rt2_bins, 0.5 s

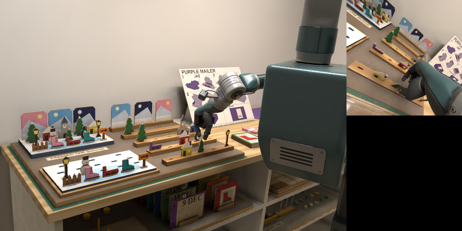R 428 -279 900, 0 0 -100, 92 -38 0, 6, tips 15 31 124, 16 63 125, 7 43 74, -10 40 66, -22 39 59. Base. Camera -88 752 1280, 51 -82 -27, -84 -54 6

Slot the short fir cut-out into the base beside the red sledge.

0 128 129 114 128 128 128 245 128 130 128 128 126 128 128 128 128 128 128 128 128 128 128 128 128 128
